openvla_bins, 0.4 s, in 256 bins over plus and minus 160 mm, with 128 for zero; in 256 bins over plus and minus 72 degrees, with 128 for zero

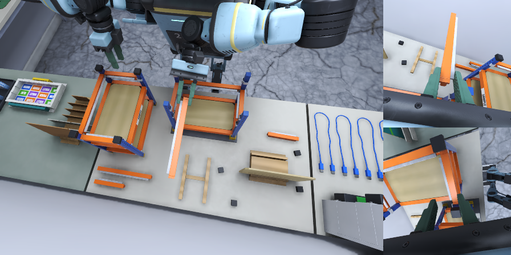R -271 -245 641, 0 52 85, 17 -84 52, 39. L -24 -88 577, -19 94 27, -98 -19 -3, 25. Base. Camera 834, -5 -34 -94

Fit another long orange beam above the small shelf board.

162 154 105 134 136 116 149 148 128 111 141 153 140 0 128 128 128
